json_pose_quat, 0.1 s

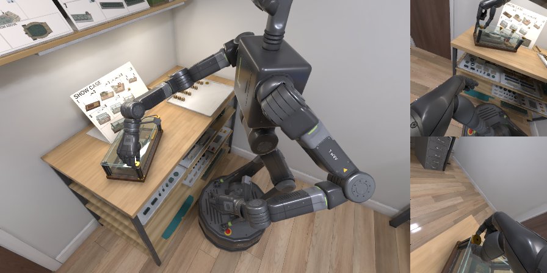R 514 130 127, 3 3 -100, 21 98 4, 11, tips 13 29 124, 15 64 125, 7 44 71, -10 42 63, -21 40 57. L 154 259 54, -21 -73 -66, -97 9 21, 96, tips 15 12 123, 21 -106 124, 4 -106 125, -13 -107 122, -28 -104 102. Base. Camera 286 685 804, -8 -71 -70, -99 10 1
{"right": {"position": [0.514, 0.130, 0.127], "rotation": [0.013, 0.105, 0.994, 0.019], "gripper": 0.011, "thumb": [0.013, 0.029, 0.124], "index": [0.015, 0.064, 0.125], "middle": [0.007, 0.044, 0.071], "ring": [-0.010, 0.042, 0.063], "little": [-0.021, 0.040, 0.057]}, "left": {"position": [0.154, 0.259, 0.054], "rotation": [0.364, 0.644, -0.643, 0.200], "gripper": 0.096, "thumb": [0.015, 0.012, 0.123], "index": [0.021, -0.106, 0.124], "middle": [0.004, -0.106, 0.125], "ring": [-0.013, -0.107, 0.122], "little": [-0.028, -0.104, 0.102]}, "base": [0.000, 0.000, 0.000]}

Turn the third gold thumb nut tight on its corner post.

{"right": {"gripper": 0.017, "thumb": [0.014, 0.024, 0.124], "index": [0.015, 0.069, 0.125], "ring": [-0.010, 0.042, 0.062], "little": [-0.022, 0.040, 0.057]}, "left": {"position": [0.153, 0.259, 0.054]}}
